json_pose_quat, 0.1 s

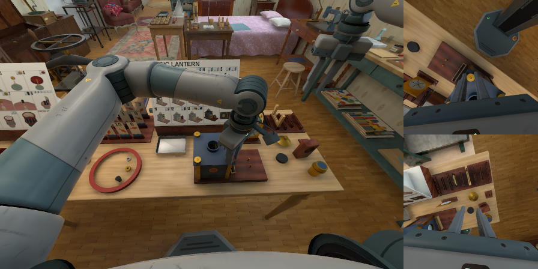R 586 -461 310, 0 0 -100, -42 -91 0, 34. L 395 -134 170, 0 0 -100, -66 75 0, 22. Base. Camera 133 -9 618, 65 -5 -76, -8 -100 0
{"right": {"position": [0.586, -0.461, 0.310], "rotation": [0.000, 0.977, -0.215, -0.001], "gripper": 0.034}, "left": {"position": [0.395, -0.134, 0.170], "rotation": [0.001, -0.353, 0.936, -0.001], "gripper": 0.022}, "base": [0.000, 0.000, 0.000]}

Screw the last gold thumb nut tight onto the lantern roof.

{"right": {"rotation": [0.001, 0.977, -0.215, -0.001]}, "left": {"position": [0.396, -0.134, 0.170], "rotation": [0.001, -0.190, 0.982, -0.001], "gripper": 0.000}}
